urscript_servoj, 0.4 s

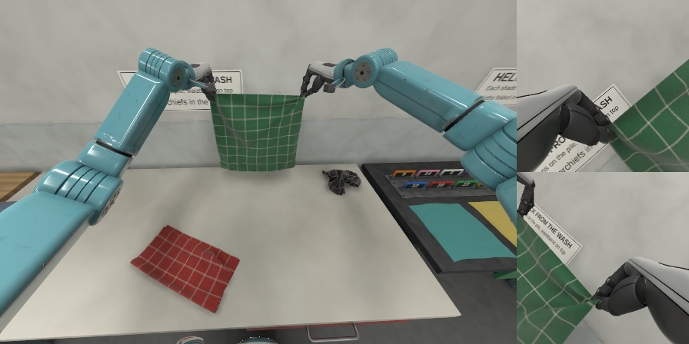R joints 94 30 -78 62 76 -33 13, 725 -148 1297, 46 27 -85, 79 32 53, 0, tips 10 45 123, 21 46 124, 8 55 128. L joints 73 16 -35 70 25 -59 25, 725 154 1295, 51 -14 -85, -85 8 -53, 0, tips 14 -39 125, 21 -47 125, 6 -46 125. Torso joints 437. Base. Head 0 42. Camera 115 4 1501, 74 0 -67, 0 -100 0
servoj([1.6409, 0.5271, -1.3560, 1.0758, 1.3329, -0.5790, 0.2298]) # right
rq_move(255) # right
set_thumb([0.010, 0.045, 0.123]) # right
set_index([0.021, 0.046, 0.124]) # right
set_middle([0.008, 0.055, 0.128]) # right
servoj([1.2821, 0.2763, -0.6154, 1.2212, 0.4363, -1.0370, 0.4414]) # left
rq_move(255) # left
set_thumb([0.014, -0.039, 0.125]) # left
set_index([0.021, -0.047, 0.125]) # left
set_middle([0.006, -0.046, 0.125]) # left
set_torso([0.437])
set_base([0.000, 0.000, 0.0000])
set_head([0.0002, 0.7356])

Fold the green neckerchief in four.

servoj([1.6414, 0.5260, -1.3565, 1.0753, 1.3313, -0.5794, 0.2318]) # right
set_thumb([0.019, 0.073, 0.109]) # right
set_index([0.019, 0.028, 0.115]) # right
set_middle([0.005, 0.039, 0.120]) # right
servoj([1.2812, 0.2779, -0.6147, 1.2220, 0.4371, -1.0360, 0.4405]) # left
set_thumb([0.018, -0.071, 0.110]) # left
set_index([0.019, -0.028, 0.115]) # left
set_middle([0.005, -0.037, 0.119]) # left
set_base([0.000, -0.001, -0.0002])
set_head([-0.0001, 0.7384])
